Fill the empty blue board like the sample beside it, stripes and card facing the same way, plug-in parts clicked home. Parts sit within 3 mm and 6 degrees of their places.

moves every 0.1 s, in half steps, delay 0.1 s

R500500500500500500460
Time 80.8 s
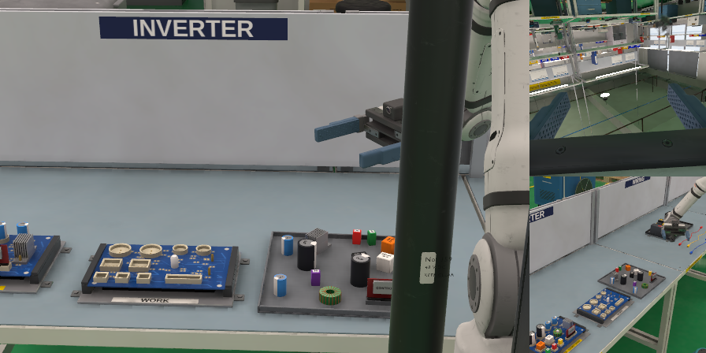C522 R524608540412507453547499412110e573531510

R501500502503500501460
R501500504507498500460
R500500510516498501460
R498502518524496503460
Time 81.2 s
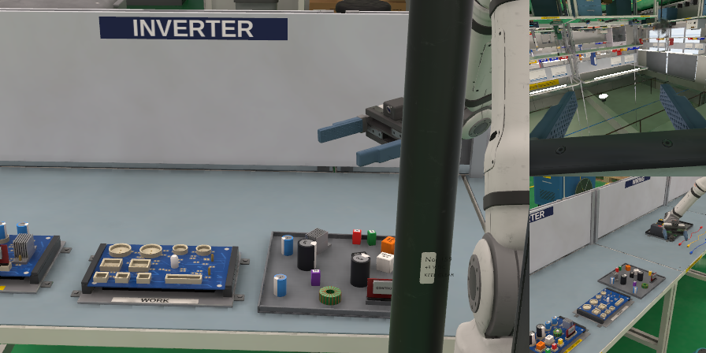C522 R524608541412508453547503412089e573531509

R498502526531494506460
R500502529535492505468
R500502529538492506500
R500502529539492507500
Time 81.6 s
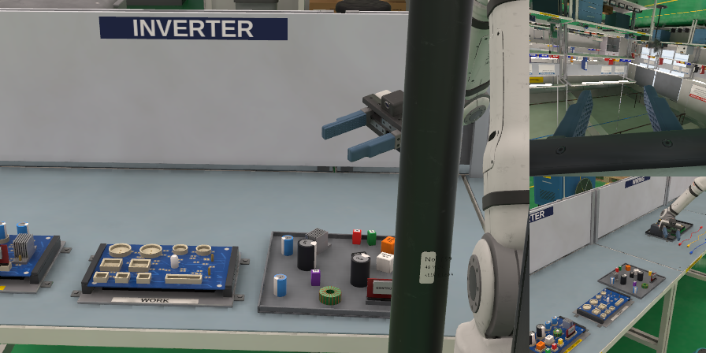C522 R524609546414516452551523417053e573532510

R499502530538490506500
R499504530538490506500
R499502530538490506500
R500502529538490506500
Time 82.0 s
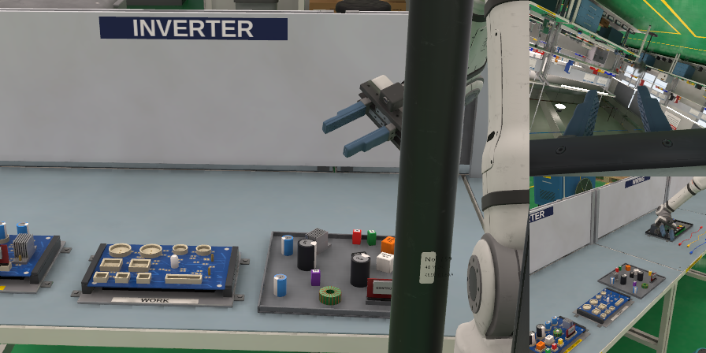C522 R524610552416525452554547430043e572532511

R500502529538488506500
R499502530538488506500
R499502530538488506500
R502504530538486506500
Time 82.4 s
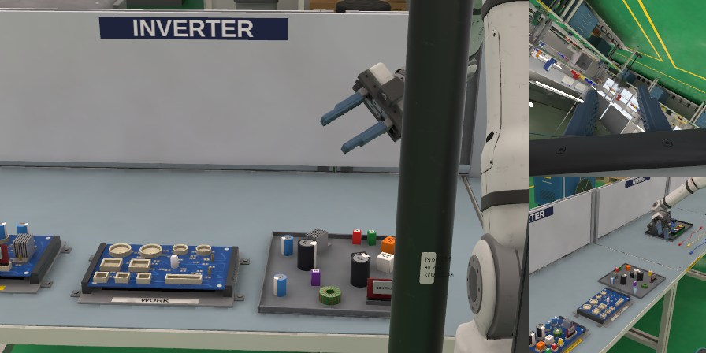C522 R524610558419535453557565451043e572533512

R502502530536486507500
R500502532536486507500
R499502530535486505500
R499502530537484504500
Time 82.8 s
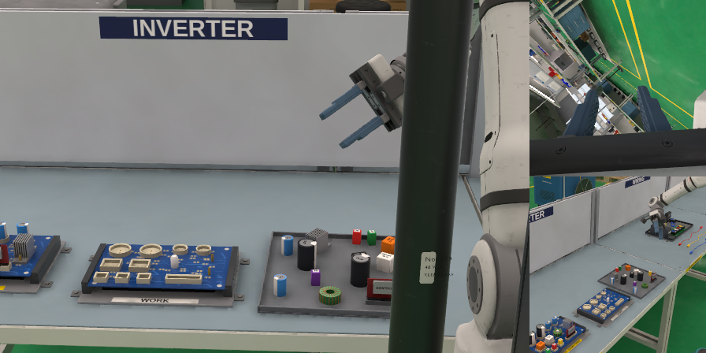C522 R524611565422543455558578475043e571533513

R500502529537484504500
R500502529535484505500
R500502529535484505500
R500502532535482505500
